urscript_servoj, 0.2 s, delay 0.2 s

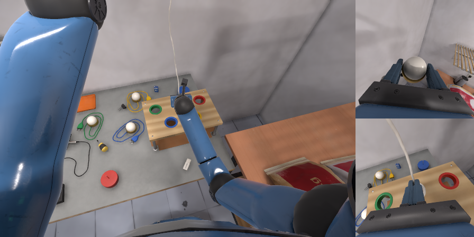R joints -16 17 90 -17 -57 -160, 697 -100 1068, 80 -3 -60, -4 -100 0, 3. L joints -19 107 48 32 -87 167, 682 -120 1830, 57 -76 -30, -80 -60 0, 61. Torso joints 818. Base. Head -8 55. Camera 103 -10 1733, 57 -8 -82, -14 -99 0
servoj([-0.2710, 0.2940, 1.5745, -0.2928, -0.9868, -2.7875]) # right
rq_move(246) # right
servoj([-0.3364, 1.8748, 0.8347, 0.5629, -1.5133, 2.9096]) # left
rq_move(89) # left
set_torso([0.818])
set_base([0.000, 0.000, 0.0000])
set_head([-0.1386, 0.9592])

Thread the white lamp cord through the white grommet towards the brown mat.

servoj([-0.2764, 0.2784, 1.4873, -0.3305, -0.8922, -2.7328]) # right
rq_move(254) # right
servoj([-0.3537, 1.7838, 0.9489, 0.5241, -1.5449, 2.9347]) # left
rq_move(116) # left
set_base([0.000, 0.000, 0.0002])
set_head([-0.1387, 0.9579])
